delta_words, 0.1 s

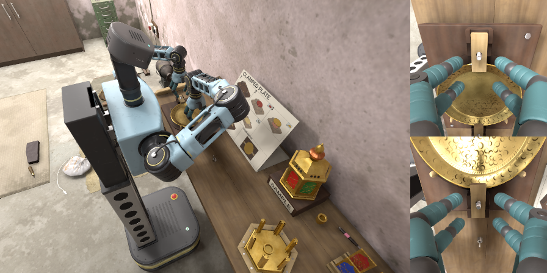R -40 770 825, 2 100 1, 90 -2 43, 38, tips 19 -27 131, 19 27 131, -19 27 131, -19 -27 131. L -132 771 1026, -2 100 -1, 91 2 41, 38, tips 19 27 131, 19 -27 131, -19 -27 131, -19 27 131. Base. Camera 896, 0 74 67, 100 0 0

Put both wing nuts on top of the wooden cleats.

R up 3 tipaway 0 open 1t500501500i500501500m500501500r500500500 L right 1 up 3 tipaway 0 open 1t500500500i500499500r500500500 B500500500
